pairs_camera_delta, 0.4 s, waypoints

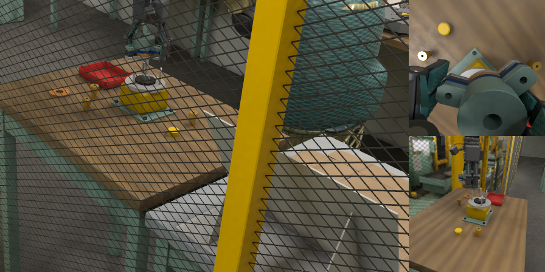R -149 -220 1536, -11 88 46, -96 -21 17, 81. Camera 726, 12 -88 -46

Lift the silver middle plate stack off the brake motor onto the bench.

position x=-16 y=+48 z=-65 rotation rx=-0.3 ry=-0.2 rz=+0.4 grip=-12
